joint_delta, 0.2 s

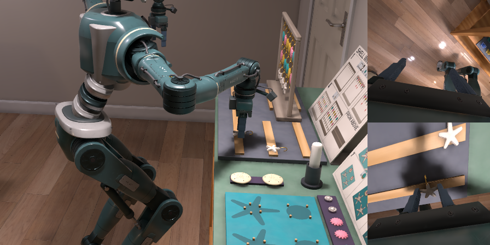R joints 105 98 -105 124 90 -91 -125, 304 -415 55, -1 3 -100, -48 -88 -2, 43. L joints -4 108 5 111 107 -84 22, 362 431 130, 0 0 -100, 0 -100 0, 110. Torso joints 274. Base. Camera -469 -1621 722, 39 82 -41, 91 -42 2

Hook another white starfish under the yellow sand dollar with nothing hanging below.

R544503503550453502544492 L499501502499502499499500 T499 B500500500
